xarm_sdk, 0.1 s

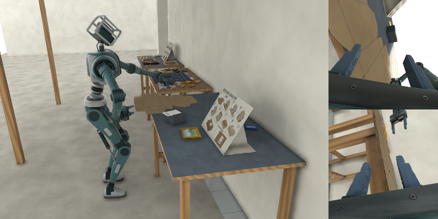R 231 -145 824, 64 77 0, 2 -2 100, 46. L 581 215 925, 16 -98 -15, -45 -21 87, 76. Base. Camera 172 -2210 1567, 14 93 -34, 99 -16 -2
right.set_servo_cartesian([230.6, -145.1, 824.2, 90.0, -1.5, 140.0])
right.set_gripper_position(356)
left.set_servo_cartesian([580.7, 214.5, 924.6, 100.0, -28.5, 4.5])
left.set_gripper_position(589)
base.move(0.0, 0.0, 0.0)

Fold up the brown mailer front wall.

right.set_servo_cartesian([231.5, -144.6, 824.2, 90.1, -1.5, 140.1])
left.set_servo_cartesian([580.8, 214.9, 924.5, 100.2, -28.6, 4.4])
base.move(0.1, 0.0, 0.0)
